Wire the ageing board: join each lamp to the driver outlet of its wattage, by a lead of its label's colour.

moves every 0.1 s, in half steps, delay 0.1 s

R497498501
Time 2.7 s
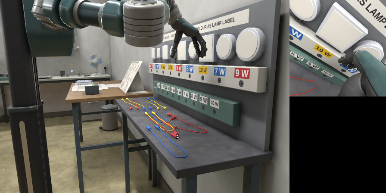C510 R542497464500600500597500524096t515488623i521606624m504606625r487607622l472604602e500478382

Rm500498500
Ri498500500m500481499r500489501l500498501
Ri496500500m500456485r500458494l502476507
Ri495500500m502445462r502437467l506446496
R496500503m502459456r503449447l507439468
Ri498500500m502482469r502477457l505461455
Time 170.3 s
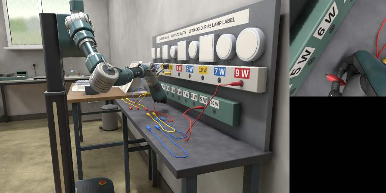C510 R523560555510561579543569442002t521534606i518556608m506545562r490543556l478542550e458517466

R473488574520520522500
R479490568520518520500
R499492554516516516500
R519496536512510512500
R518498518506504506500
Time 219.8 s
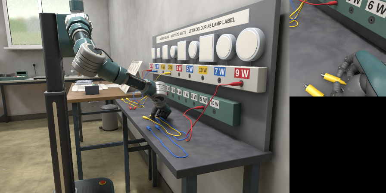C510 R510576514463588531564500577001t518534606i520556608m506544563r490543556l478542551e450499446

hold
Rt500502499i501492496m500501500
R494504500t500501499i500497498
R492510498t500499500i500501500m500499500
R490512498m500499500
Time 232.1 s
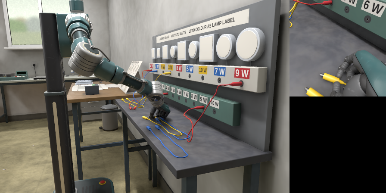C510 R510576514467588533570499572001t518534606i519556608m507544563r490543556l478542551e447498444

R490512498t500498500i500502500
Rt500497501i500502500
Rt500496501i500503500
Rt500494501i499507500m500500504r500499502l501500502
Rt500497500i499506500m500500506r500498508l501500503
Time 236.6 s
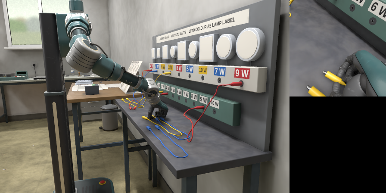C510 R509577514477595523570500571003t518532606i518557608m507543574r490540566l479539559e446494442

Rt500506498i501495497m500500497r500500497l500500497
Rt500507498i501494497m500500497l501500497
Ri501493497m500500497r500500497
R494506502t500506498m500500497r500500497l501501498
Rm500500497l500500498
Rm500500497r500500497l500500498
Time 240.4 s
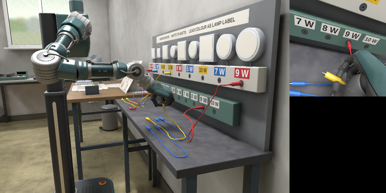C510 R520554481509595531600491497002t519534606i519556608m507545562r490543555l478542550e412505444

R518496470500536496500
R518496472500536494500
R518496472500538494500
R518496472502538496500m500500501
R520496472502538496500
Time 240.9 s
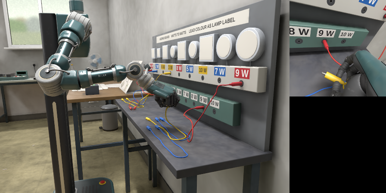C510 R526553472525594525590487460002t519534606i519556608m507545562r490543555l478542550e410518456

R520496472500538496500
R518496472500538496500
R518496472500538496500t501508496i501492495
R522498472500538496500t501506497i501494496
R524500474500538496500
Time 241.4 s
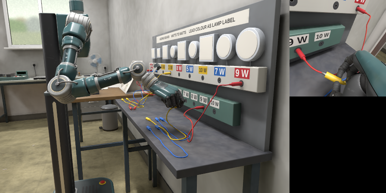C510 R532552464535592517573485433002t519534606i519556608m507545563r490543555l478542550e416529469

R532506474500538496500i501494497
R540512473500538496500
R556524479500536496500
R572534485500532496500t501508497i502492496
R574530495500524496500t501509496i502491495e585496535
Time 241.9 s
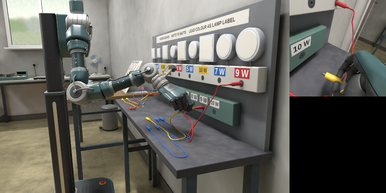C510 R541554456542591504545483412001t519534606i519556608m507545563r490543555l478542550e431536482

R560518503500516498500t501511495i502489494
R534504506t501512494i502488493
R512498506t501510495i502490494
R500498502t500505497i501494496m500500499
hold
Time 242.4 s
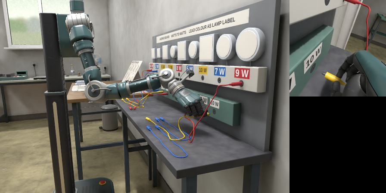C510 R557559455543590497530483406001t519535606i519556608m507545563r490543555l478542550e446535489

hold
hold
hold
R496498500
hold
R498498500
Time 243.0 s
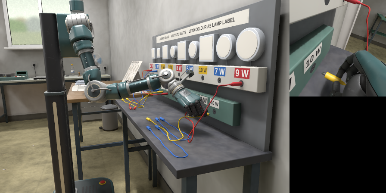C510 R557559455543590497530483406001t519534606i519556608m507545562r490543555l478542550e446535489

hold
hold
R506492506500496500500
R512486508500492500500
R516486508500492500500
R516492508
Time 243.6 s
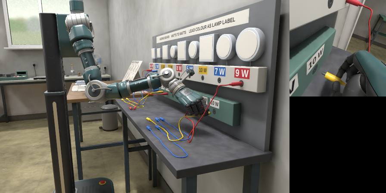C510 R558558456543590498533483407001t519534606i519556608m507545562r490543555l478542550e447534488

R512496508500498500500
R508498506
R506496504
R506496504
R506494506
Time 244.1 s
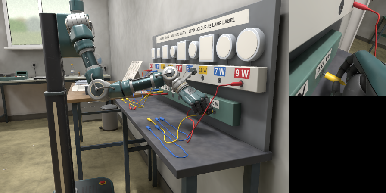C510 R562557457543590499535483408001t519534606i519556608m507545562r490543555l478542550e450533488

R506494506t500506497i501493496m500500501
R504494506t501508497i502491495
Rt502509496i502490494
Rt502511495i502489493
Rt502512494i502488492
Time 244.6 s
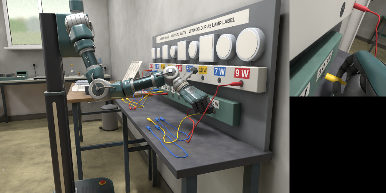C510 R562557457543590499535483408001t518535606i519557608m507545563r490543555l478542550e451533488

Rt503516491i504484489r500500501l501500501
R504498506t503522487i504479484
R506498510t504522486i502477482
Rt505524485i505477482
R506496508r500500499
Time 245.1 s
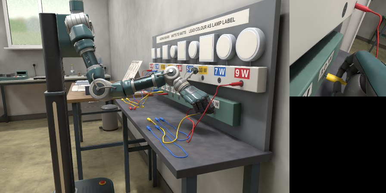C510 R563557457543590499535483408001t517535606i519557608m507545563r490543556l478542551e451533489

R510496508
R512496510
R514496510
R514496510
R516496512
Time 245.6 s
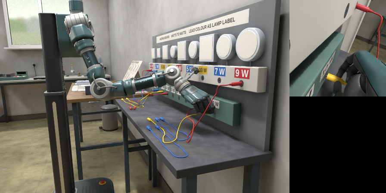C510 R564557457543590499534483408000t517536606i518557608m507545563r490543556l478542551e453532489

R518496512
hold
Rt505523484
hold
hold
R506496508
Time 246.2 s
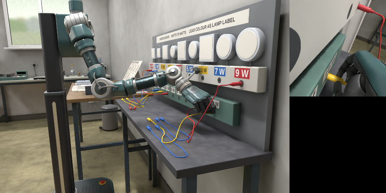C510 R565557458543590499534483408000t516536606i518557608m507545563r490543556l478542551e454532490

R498496506t503518489i504481487
Rt501506497i501493497
R500498506t500499500i500500499
Rt500498500i500501500
Rt500497500i500502499
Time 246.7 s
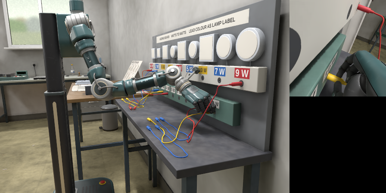C510 R565556458543590499535483408001t516536606i518558609m507545563r490543556l478542551e453533490

Rt500497501i500502500
Rt500495501i499506500m500499502r500499501l500499501
Rt501497500i499506499m500499505r500499502l500500503
Rt501498500i499505499m500498507r500498506l500498505
Ri500501500m500499507r500499504l500499503
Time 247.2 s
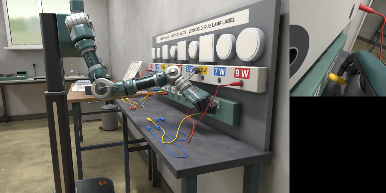C510 R565557459543590499535483408009t516530606i517564608m507544565r490542557l478541552e453533490

Rm499500506r500497504l501498505
Ri500499500r500498503
R496492500r500499503l501499503
R486476502500498500500m500500501
R474456504500494500500r500500502l500500501
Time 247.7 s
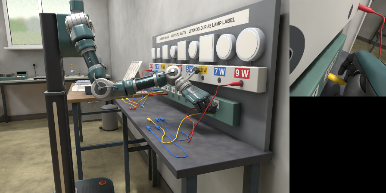C510 R565556458543590499535483408010t517529606i517565608m506543573r490539564l479539559e453533490

R472436510502480502500r500501502e477494462
R472430518504466504500
R460450525504454504500
R444476531504448504500
R430496533506446504500
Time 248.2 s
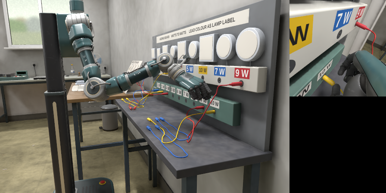C510 R557543462540591511555486418010t517529606i517565608m506543574r490540566l479539560e445531480

R422508531506444504500
R418518529506444504500
R416522529506444504500
R414526531506444504500
R414528531506446504500
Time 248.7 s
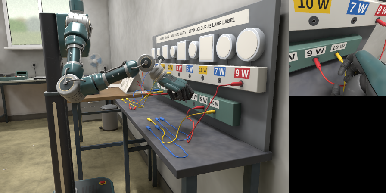C510 R537546471525591532589492454010t517529606i517565608m506543574r490540566l479539560e423526465

R418528533506446506500
R423526535506444506500
R427526541506444506500
R435526549506446504500
R451532561506448506500
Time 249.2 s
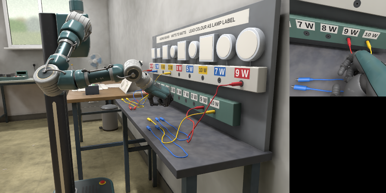C510 R514553481501590543600498503010t517529606i517565608m506543574r490540566l479539560e408516455

R467540564506450506500
R483546550504462504500
R492548530502476502500
R496532514
hold
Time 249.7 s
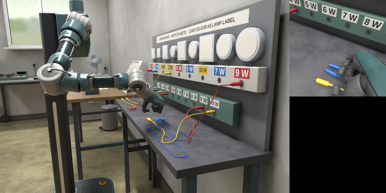C510 R506563494480588544591500540010t517529606i517565608m506543574r490540566l479539560e413516454

R496500500500500500500
R498498500
R498502502
R496516514
R490530524500502500500
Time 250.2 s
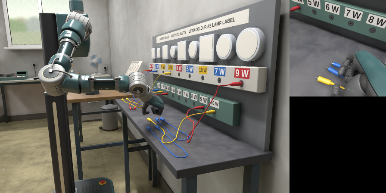C510 R505565494480588544591500542010t517529606i517565608m506543574r490540566l479539560e413517454

R490534526
R490532522
R494528516
R494524510
R494518504
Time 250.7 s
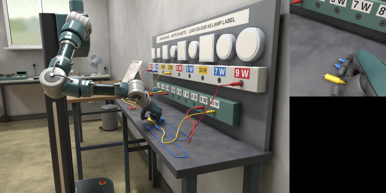C510 R503573500480587544591500541010t517529606i517565608m506543574r490540566l479539560e412520458

R492514500
R490514498
R492514498t500502500i500498500
Rt500504500i500495500
R498506502
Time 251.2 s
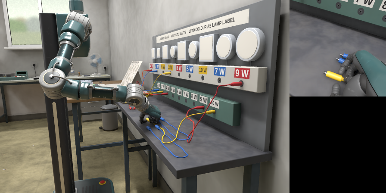C510 R502577499480587544591500541009t518530606i518565608m506543574r490540566l479539560e410521459

R500506504i501495501
R502506504t499502500i500495500
R502506504t499502500i500495500
Rt499503500i500495500
Rt499500500i500498500
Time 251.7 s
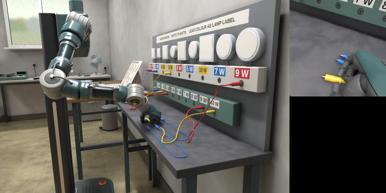C510 R502577500481588544591500541003t518533606i518559608m506543574r490540566l479539560e411521459

Rt500504498i501496498m500500498r500500498l500500498
Rt500506497i501494496m500500497r500500497l501500497
Rt500507497i501493496m500500497
Rt500507497i501493497m500500497r500500497l501501497
Rm500500497r500500497
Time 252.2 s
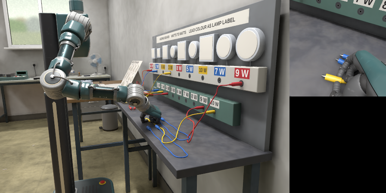C510 R503577500480588544591500541001t518534605i519557607m506543571r491540563l479539557e411521459

Rm500500497l500500498
R498502504t500508497i501492497m500500497r499500497l500500498
R498482504t501512494i503488494m500500497l500500498
R500460502500504500500t501513493i503487493m500500497r500501497l500501498
R510442496500512502500t501513494i503488494m500500497l500501498
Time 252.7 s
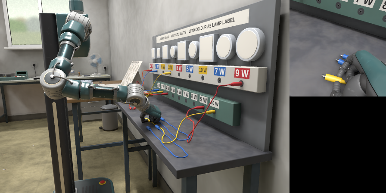C510 R502576500480587544591500541000t518535606i519557607m506543566r490540559l479540554e411521459

R516440490500520504500t500508496i501492496m500501498r500501498
R522450486500528504500t500507497i501494497l500501498
R528460484500534504500m500501499r499501499
R530464484500538504500m500501499
R530464484500538504500r500502499
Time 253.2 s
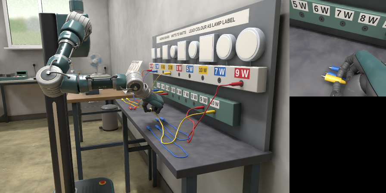C510 R508563497487587547598503521001t518534606i519557608m506544563r490541557l478541551e410518456

R530464482500538504500e504514514
R530466484500536504500
R530466484500536504500
R530466484500536506500
R530464484500538504500
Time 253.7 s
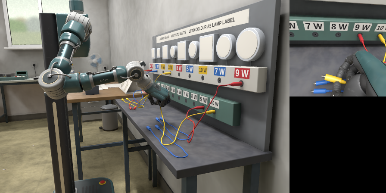C510 R517554492500587549599507487002t518534606i519557608m506545562r490543556l478542550e411521459

R530464484500538504500
R528466486500536506500
R528466486500536506500
R530466484500536504500
R530466484498536504500
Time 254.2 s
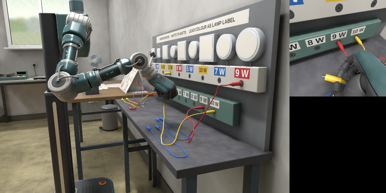C510 R526544487513587547588512454002t518534606i519557608m506545562r490543556l478542550e419525463

R528466486498536506500
R528464486500536506500
R530464484500538504500
R530466484500538504500
R530464486500536504500
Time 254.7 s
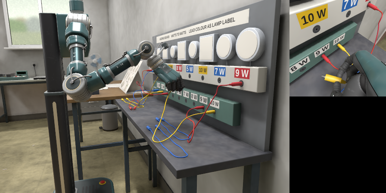C510 R535535482524588540567515427002t518534606i519557608m506545562r490543556l478542550e433527466

R530464488500536506500
R532466488498536506500
R534470491498534504500
R536480499500526502500
R534488507500520502500
